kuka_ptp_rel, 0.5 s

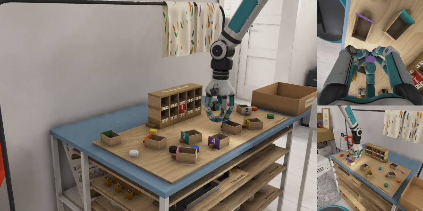R joints 5 28 121 3 31 37, 502 -28 95, -1 3 -100, 71 -70 -3, 25, tips 0 -19 145, 20 -6 146, 13 16 148, 13 -17 93, -19 -6 147. Torso joints 655. Base. Camera 83 1043 487, 51 -80 -30, -84 -54 1

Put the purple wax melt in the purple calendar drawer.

PTP_REL {A1 -7.51, A2 -4.29, A3 6.25, A4 1.84, A5 -3.25, A6 26.12}
GRIP(10.0)
